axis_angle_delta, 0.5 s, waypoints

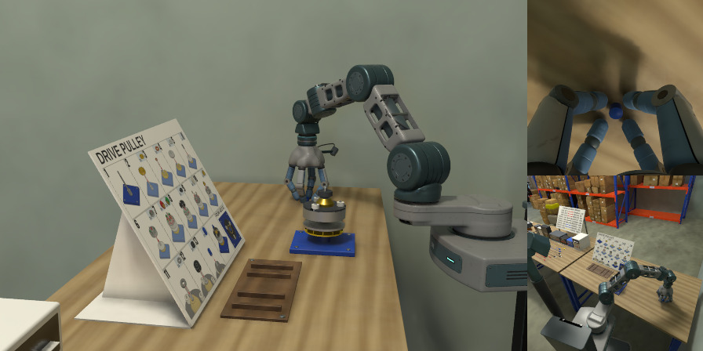R 417 -430 19, 0 1 -100, 48 88 0, 34, tips 0 -26 158, 27 0 158, 0 26 157, -27 0 158. Base. Camera 776 1394 473, -12 -97 -21, -99 12 1

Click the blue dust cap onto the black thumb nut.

position: 0.0 0.1 -0.2; gripper: 3.4; thumb: 0.0 0.0 0.0; index: 0.0 0.0 0.0; middle: 0.0 0.0 0.0; ring: 0.0 0.0 0.0
base: 0.0 0.0 0.0
